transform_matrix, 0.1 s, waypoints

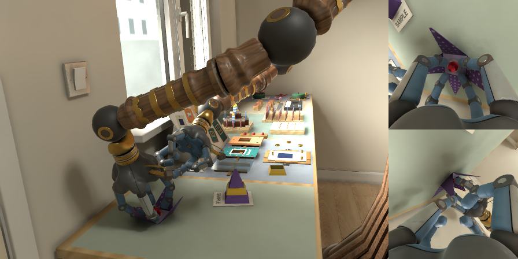R 671 324 83, 22 83 -51, 14 49 86, 13, tips 0 2 177, 34 0 132, 0 34 132, -34 0 132. L 703 433 27, -11 -36 -92, -48 83 -27, 42, tips 0 31 178, 31 0 179, 0 -31 179, -31 0 179. Base. Camera 356 1176 444, 27 -93 -25, -96 -26 -7
right matrix: -0.965 0.140 0.223 0.671 0.263 0.493 0.829 0.324 0.006 0.859 -0.512 0.083; gripper: 0.013; thumb: 0.000 0.002 0.177; index: 0.034 0.000 0.132; middle: 0.000 0.034 0.132; ring: -0.034 0.000 0.132
left matrix: -0.870 -0.480 -0.112 0.703 -0.414 0.834 -0.364 0.433 0.268 -0.270 -0.925 0.027; gripper: 0.042; thumb: 0.000 0.031 0.178; index: 0.031 0.000 0.179; middle: 0.000 -0.031 0.179; ring: -0.031 0.000 0.179
base: 0.000 0.000 0.000

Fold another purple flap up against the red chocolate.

right matrix: -0.965 0.147 0.216 0.683 0.261 0.535 0.804 0.358 0.002 0.832 -0.555 0.093; gripper: 0.014; thumb: 0.000 0.000 0.179; middle: 0.000 0.035 0.132; ring: -0.035 0.000 0.132
left matrix: -0.870 -0.480 -0.112 0.702 -0.412 0.833 -0.369 0.432 0.270 -0.275 -0.923 0.023; gripper: 0.050; thumb: 0.000 0.038 0.182; middle: 0.000 -0.030 0.179; ring: -0.032 0.000 0.180
